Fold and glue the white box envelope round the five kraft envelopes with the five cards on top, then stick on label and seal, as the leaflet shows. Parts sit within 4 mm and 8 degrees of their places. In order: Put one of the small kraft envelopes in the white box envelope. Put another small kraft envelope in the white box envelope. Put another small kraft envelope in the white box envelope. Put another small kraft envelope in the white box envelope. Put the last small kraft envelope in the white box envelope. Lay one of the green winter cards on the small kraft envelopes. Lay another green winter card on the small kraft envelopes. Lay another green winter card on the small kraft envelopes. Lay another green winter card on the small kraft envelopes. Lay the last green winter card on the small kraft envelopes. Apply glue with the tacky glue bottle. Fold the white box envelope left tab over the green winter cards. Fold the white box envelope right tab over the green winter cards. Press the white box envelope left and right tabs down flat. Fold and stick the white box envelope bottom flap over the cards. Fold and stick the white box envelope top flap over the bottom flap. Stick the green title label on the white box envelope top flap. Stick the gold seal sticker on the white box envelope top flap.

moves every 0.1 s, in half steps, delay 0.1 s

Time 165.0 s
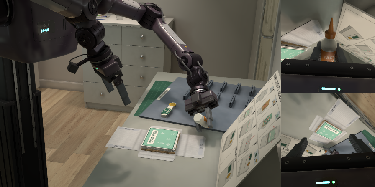C521 R486603510535592518454500589110e421507443 L557638525499554416584454470031e511560635

L480500458511484561500
L484500468508488550500
L490498477506490533500
L492498488504496516500
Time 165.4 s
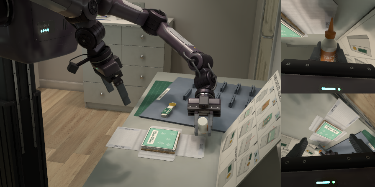C521 R486603510535592518454500589110e421507443 L554639517485556419598495479031e515565624

L496498496501500504500
L497498500
hold
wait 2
L497504500
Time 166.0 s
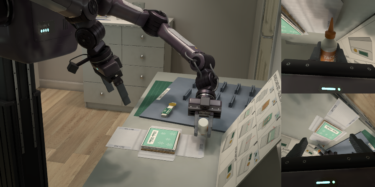C521 R486603510535592518454500589110e422507443 L553639516483557419598500480031e515565622

L496510498
L494514497
L495512494
L493506487
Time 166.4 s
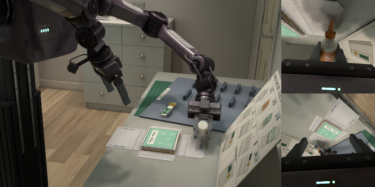C521 R486603510535592518454500589110e421507443 L553641516483557419598500480031e515566621

L492500477
L491498470
L491498470
L490496468
